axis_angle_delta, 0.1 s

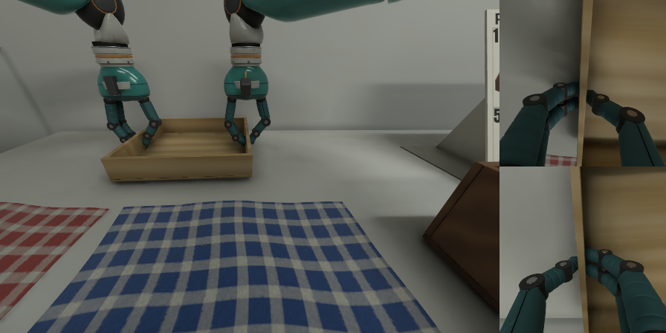R 589 7 838, 0 0 -100, -5 100 0, 2, tips 0 -10 145, 12 9 145, -12 9 146. L 577 247 837, 0 0 -100, 5 -100 0, 2, tips 0 9 145, 12 -10 147, -12 -10 146. Base. Head 0 30. Camera 193 0 988, 87 0 -50, 0 -100 0

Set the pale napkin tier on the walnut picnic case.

right position: -0.3 -0.4 2.9; gripper: 0.0; thumb: 0.0 2.4 -1.3; index: 0.0 -1.8 -0.9; middle: 0.0 -1.9 -1.0
left position: -0.3 -0.5 2.9; rotation: -0.89 -0.07 -0.46 0.2; gripper: 0.0; thumb: 0.0 -2.4 -1.4; index: 0.0 2.3 -1.1; middle: 0.0 1.9 -1.0
base: 0.0 0.0 0.0
